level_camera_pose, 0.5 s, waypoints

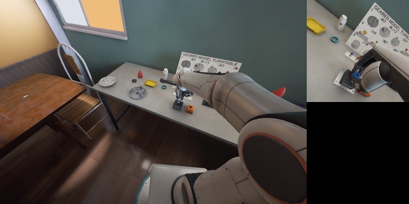R 182 547 539, 1 100 0, 44 0 90, 14, tips 21 48 176, 34 83 178, 9 83 177, -14 57 88, -30 57 79. Camera 635, 0 73 68, 100 0 0
R545637385501600500544500590014t500500500i500500500m500500500r500500500l500500500

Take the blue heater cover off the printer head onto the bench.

R546636385501600500544500590000t504535486i496481492m500486493r500502492l500502494
